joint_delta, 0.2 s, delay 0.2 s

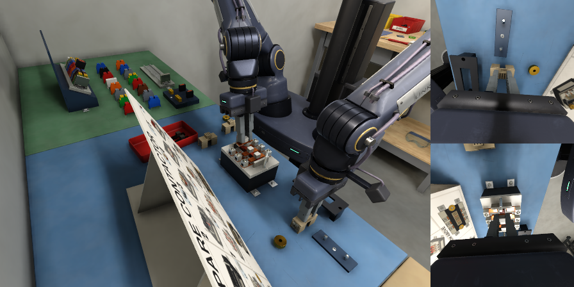R joints -5 35 37 101 -32 56 -25, 414 21 103, 4 24 -97, -99 16 0, 13. L joints 6 25 6 104 -28 55 -82, 448 244 44, 0 0 -100, 99 -15 0, 17. Torso joints 463. Camera 834 342 479, -55 -56 -61, -74 67 5

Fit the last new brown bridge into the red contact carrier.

R501502498504498494501496 L500500500501499497500495
